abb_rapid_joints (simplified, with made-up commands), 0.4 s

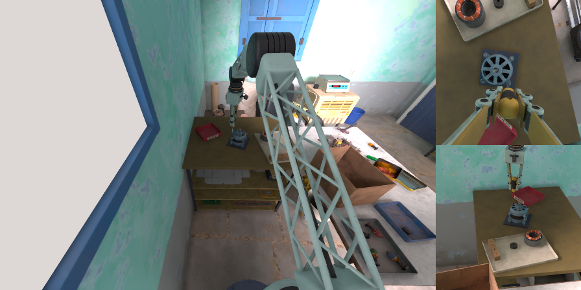R joints -6 58 60 0 63 -60, 1035 110 219, 0 0 -100, -92 40 0, 29. Torso joints 199. Base. Camera 64 211 837, 75 1 -66, 1 -100 0
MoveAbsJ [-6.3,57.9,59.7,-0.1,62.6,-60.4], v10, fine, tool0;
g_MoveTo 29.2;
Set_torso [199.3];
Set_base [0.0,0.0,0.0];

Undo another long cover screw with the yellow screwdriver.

MoveAbsJ [-6.3,57.9,59.8,-0.1,62.4,-98.5], v10, fine, tool0;
g_MoveTo 0.2;
Set_base [0.1,-0.1,0.0];
